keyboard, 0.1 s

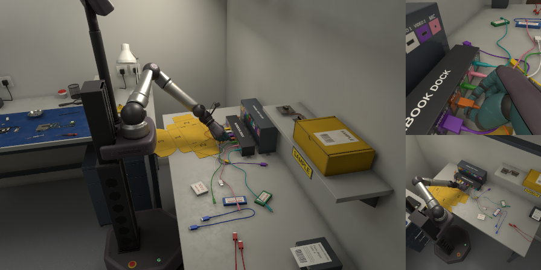R 120 933 1453, 64 76 14, 24 -2 -97, 2, tips 15 35 124, 16 58 126, 7 45 63, -10 43 56, -22 42 51. Base. Camera 1819, -2 53 85, 100 4 0

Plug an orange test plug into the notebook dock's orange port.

> l1 x2
